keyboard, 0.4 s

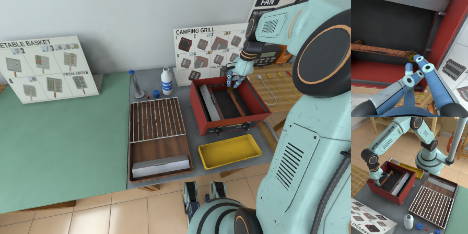R 288 448 475, 1 100 0, 20 0 98, 30, tips 0 34 130, 13 13 155, -15 8 155. Base. Head 0 57. Camera 576, 0 84 54, 100 0 0

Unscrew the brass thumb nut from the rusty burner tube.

> a6 f1 w6 e49
